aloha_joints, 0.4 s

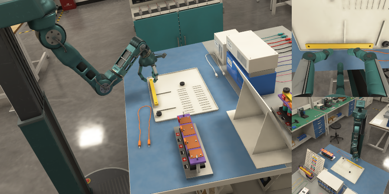R joints -13 18 108 20 -93 151, 484 124 106, -2 -4 -100, -67 -74 4, 44, tips 0 -30 153, 26 15 153, -27 15 152. Torso joints 714. Base. Camera 202 -1139 880, 15 81 -57, 94 -29 -18
[-0.222, 0.309, 1.889, 0.349, -1.629, 2.643, 0.30, 0.000, -0.030, 0.153, 0.026, 0.015, 0.153, -0.027, 0.015, 0.152, 0.714, 0.000, 0.000, 0.000]

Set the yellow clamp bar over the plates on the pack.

[-0.222, 0.321, 1.909, 0.349, -1.659, 2.654, 0.30, 0.000, -0.030, 0.153, 0.027, 0.015, 0.153, -0.027, 0.015, 0.152, 0.680, 0.000, 0.000, 0.000]
